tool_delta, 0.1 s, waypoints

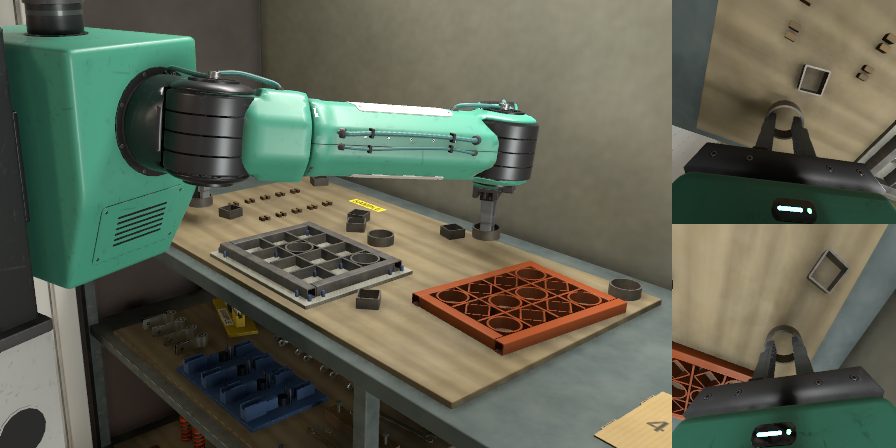R 295 497 1417, -1 100 0, 36 0 93, 24. L -290 496 1605, 0 100 1, 81 0 -59, 24. Base. Camera 1422, 0 33 94, 100 -1 0

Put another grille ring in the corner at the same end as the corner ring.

R500500496500499501503 L500500496500499500504 B500500500
